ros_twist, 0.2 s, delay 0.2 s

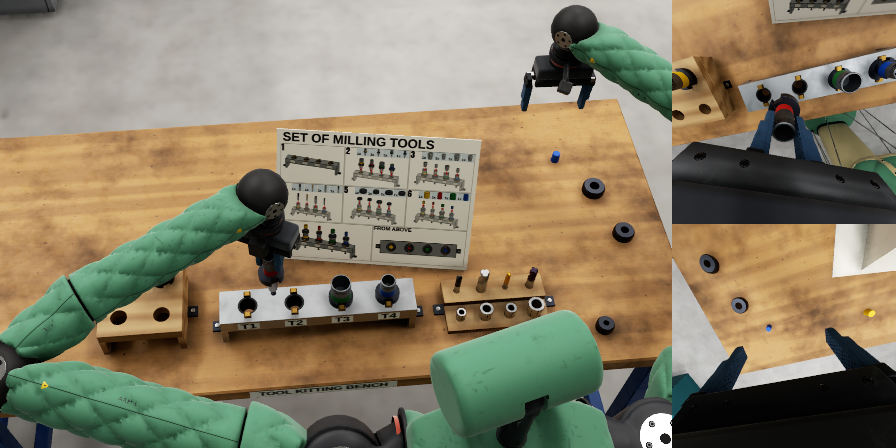R 851 -251 1061, 0 0 -100, 0 100 0, 110. L 500 352 1042, 0 1 -100, -41 -91 0, 27. Base. Camera -387 272 2426, 57 -3 -82, -5 -100 0

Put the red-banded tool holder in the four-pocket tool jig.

right_twist: {linear: {x: -0.002, y: 0.002, z: 0.002}, angular: {x: 0.00, y: 0.00, z: 0.00}}
right_gripper: {position: 0.110}
left_twist: {linear: {x: -0.002, y: -0.026, z: -0.184}, angular: {x: -0.02, y: 0.02, z: -0.54}}
left_gripper: {position: 0.000}
cmd_vel: {linear: {x: 0.000, y: 0.000}, angular: {z: 0.00}}
